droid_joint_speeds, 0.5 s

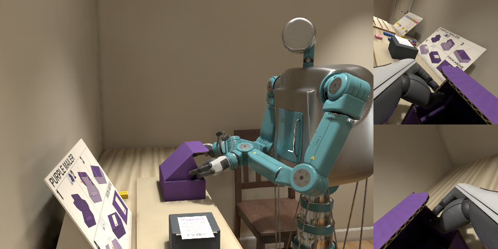R joints 8 17 -34 115 -49 -66 141, 520 -176 113, 88 32 -35, 34 -94 0, 0, tips 17 38 124, 17 51 126, 7 45 63. L joints 29 8 -64 99 -50 -90 155, 520 42 112, 89 -30 -35, -33 -95 0, 0, tips 16 -38 124, 17 -51 126, 6 -45 63. Torso joints 311. Base. Camera 716 1152 456, -15 -98 -15, -99 16 0

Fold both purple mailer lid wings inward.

[-0.02, 0.01, 0.00, 0.02, -0.01, 0.00, 0.00, 1.00, -0.004, -0.043, 0.016, -0.007, 0.044, 0.020, 0.000, 0.000, 0.000, 0.00, 0.00, 0.00, 0.00, 0.00, 0.00, 0.00, 1.00, -0.004, 0.018, 0.008, -0.005, -0.017, 0.009, 0.000, 0.000, 0.000, 0.000, 0.000, 0.000, 0.000]
